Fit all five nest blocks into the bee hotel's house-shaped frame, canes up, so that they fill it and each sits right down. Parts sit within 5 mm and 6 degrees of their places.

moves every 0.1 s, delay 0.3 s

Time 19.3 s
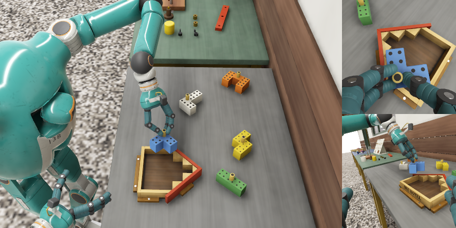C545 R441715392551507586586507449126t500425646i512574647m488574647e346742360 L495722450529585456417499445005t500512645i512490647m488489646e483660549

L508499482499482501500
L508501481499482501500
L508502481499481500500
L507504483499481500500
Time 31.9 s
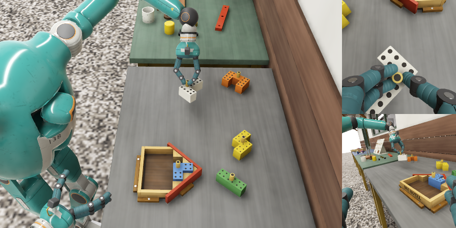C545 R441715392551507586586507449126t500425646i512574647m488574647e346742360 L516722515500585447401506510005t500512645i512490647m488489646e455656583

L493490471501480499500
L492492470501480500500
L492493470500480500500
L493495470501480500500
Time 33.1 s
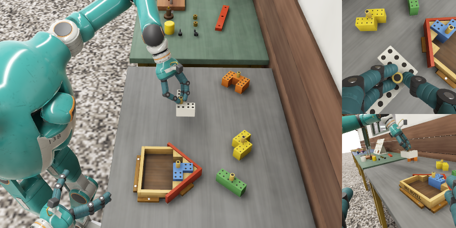C545 R441715392551507586586507449126t500425646i512574647m488574647e346742360 L509713479538586468425509434005t500512645i512490647m488489646e470657570

L492500469500480501500e522499447
L492500468500480501500e518497446
L492500468501480500500
L493499468501480500500
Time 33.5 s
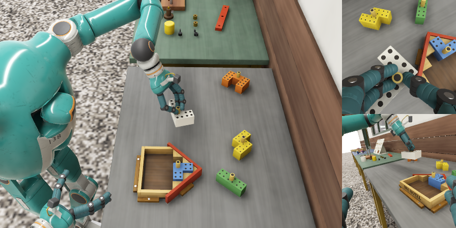C545 R441715392551507586586507449126t500425646i512574647m488574647e346742360 L506712466546587482447510416005t500512645i512490647m488489646e483659550

L493500468500480501500
L493500469500480501500
L492501469501481501500i500509497m500509496e497497449
L492501468501481501500e491488450
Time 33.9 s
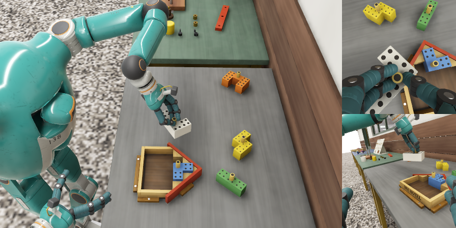C545 R441715392551507586586507449126t500425646i512574647m488574647e346742359 L503712452549587497474511404005t500512645i512490647m488489646e489658527

L493502468500481501500e487483451
L493503468500481500500e485487453
L493506469500481501500e483492454
L494506469500481501500e481497455
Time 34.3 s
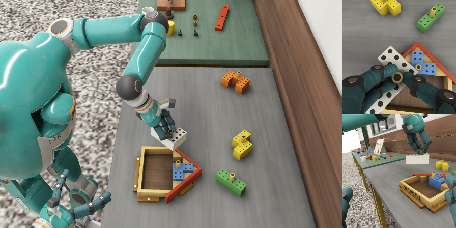C545 R441715392551507586586507449126t500425646i512574647m488574647e346742360 L500713439546588512503512401005t500512645i512490647m488489646e488656505

L494509471500481501500e481506457
L494513472500481501500
L496515477500482500500
L497518482500484501500
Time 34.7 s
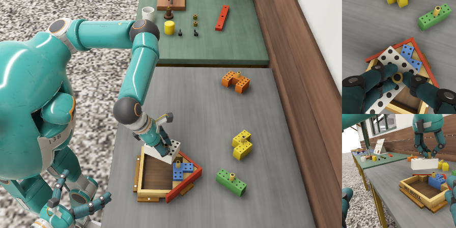C545 R441715392551507586586507449126t500425646i512574647m488574647e346742360 L498715426540588525531512406005t500512645i512490647m488489646e480653485

L498517489499487501500
L499515494499490500500
L501511498500493500500
L501507499500495500500
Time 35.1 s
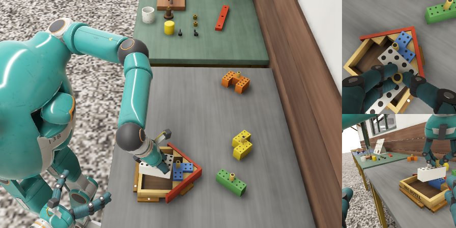C545 R441715392551507586586507449126t500425646i512574647m488574647e346742360 L496721416531589535555513417005t500512645i512490647m488489646e473660469

L500504499
hold
hold
hold
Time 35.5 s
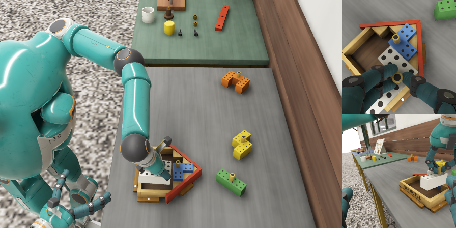C545 R441715392551507586586507449126t500425646i512574647m488574647e346742360 L496726415526589538564513425005t500512645i512490647m488489646e470664465

L502500500501501500500
L504501499502501500500
L503502499
L502502499501500500500
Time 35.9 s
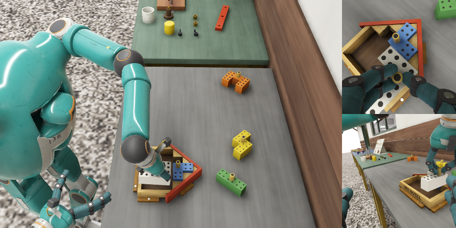C545 R441715392551507586586507449126t500425646i512574647m488574647e346742360 L495727414526589538565513425005t500512645i512490647m488489646e470664465

L501503500
L500505500
L500508500
L500510500
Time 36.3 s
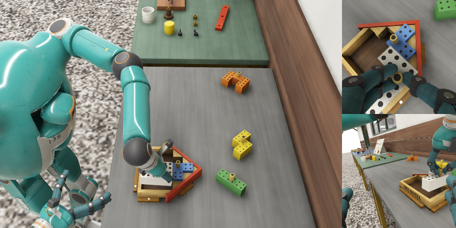C545 R441715392551507586586507449126t500425646i512574647m488574647e346742360 L497728414527588539564515425005t500512645i512490647m488489646e469665464

L500508500
L500505500
L502504500
L503504500500500499500
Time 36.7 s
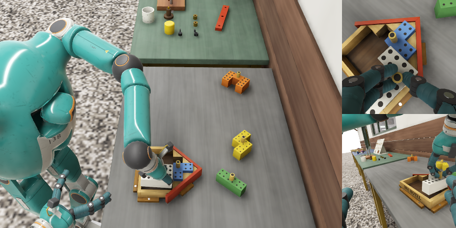C545 R441715392551507586586507449126t500425646i512574647m488574647e346742360 L497731414527588540564515425005t500512645i512490647m488489646e469667463

L500504500500500496500
L496503500500500494500
L496502500500500495500
hold
